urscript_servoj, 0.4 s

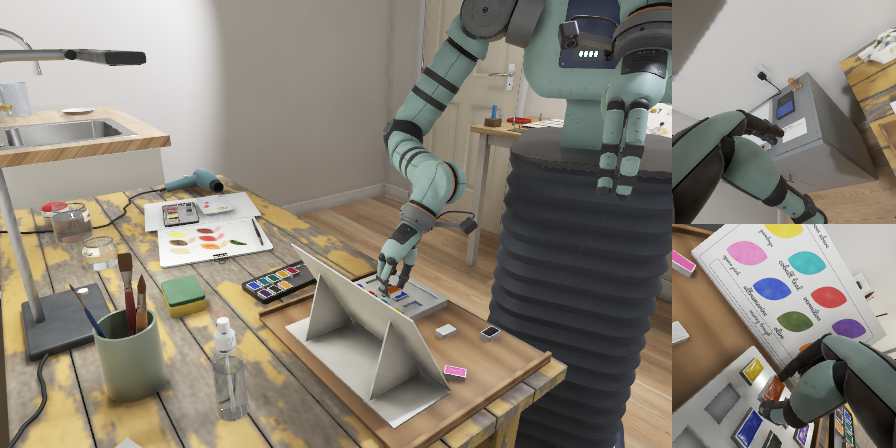R joints 7 34 -31 105 20 -88 87, 410 -281 807, 1 -10 -99, 93 -37 4, 15, tips 13 19 104, 13 57 105, 6 37 55. L joints 68 16 -41 82 65 -116 93, 566 -3 1090, 0 0 -100, -100 0 0, 81, tips 13 10 103, 18 -89 104, 3 -89 105. Torso joints 342. Base. Camera 1067 -34 1209, -81 -44 -37, -48 88 -1
servoj([0.1162, 0.5954, -0.5460, 1.8395, 0.3461, -1.5324, 1.5223]) # right
rq_move(207) # right
set_thumb([0.013, 0.019, 0.104]) # right
set_index([0.013, 0.057, 0.105]) # right
set_middle([0.006, 0.037, 0.055]) # right
servoj([1.1887, 0.2720, -0.7180, 1.4235, 1.1425, -2.0216, 1.6305]) # left
rq_move(0) # left
set_thumb([0.013, 0.010, 0.103]) # left
set_index([0.018, -0.089, 0.104]) # left
set_middle([0.003, -0.089, 0.105]) # left
set_torso([0.342])
set_base([0.000, 0.000, 0.0000])

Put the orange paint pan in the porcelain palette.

servoj([-0.0536, 0.6837, -0.5000, 1.9468, 0.2720, -1.5343, 1.5616]) # right
rq_move(253) # right
set_thumb([0.013, 0.028, 0.103]) # right
set_index([0.014, 0.049, 0.104]) # right
set_middle([0.005, 0.037, 0.055]) # right
servoj([1.1888, 0.2719, -0.7184, 1.4207, 1.1410, -2.0184, 1.6280]) # left
set_base([0.000, 0.000, 0.0003])
